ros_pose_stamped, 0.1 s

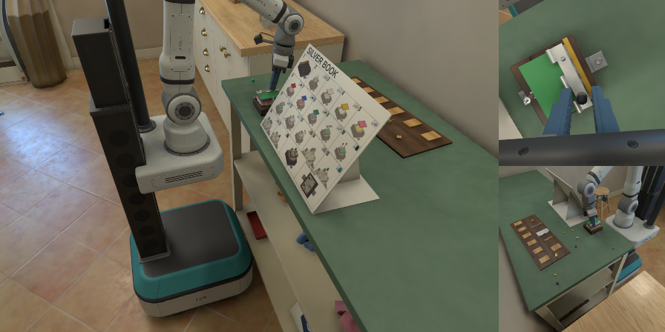R 393 25 927, -19 7 -98, 37 93 0, 21. Base. Camera -38 -1033 1506, 23 73 -64, 95 -31 -1
pose: {position: {x: 0.3926, y: 0.0255, z: 0.9273}, orientation: {x: -0.185, y: -0.977, z: -0.019, w: 0.100}}
gripper: {position: 0.0210}
base: {forward: 0.0000, left: 0.0000, turn_left: 0.000}

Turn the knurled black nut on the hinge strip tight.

pose: {position: {x: 0.3929, y: 0.0257, z: 0.9274}, orientation: {x: -0.117, y: -0.993, z: -0.004, w: 0.032}}
